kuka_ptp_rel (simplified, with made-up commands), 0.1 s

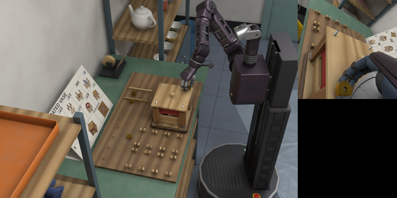R joints 145 27 -115 133 94 -43 68, 352 30 190, -1 -1 -100, 77 64 -1, 19, tips 11 23 104, 21 54 106, 5 55 105, -8 34 48, -18 35 44. Torso joints 546. Base. Camera 491 1536 1468, 3 -74 -67, -100 -1 -4

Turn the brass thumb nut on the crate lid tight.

PTP_REL {A1 1.86, A2 -4.37, A3 0.25, A4 -0.98, A5 2.39, A6 -4.99, A7 11.47}
GRIP(3.9)
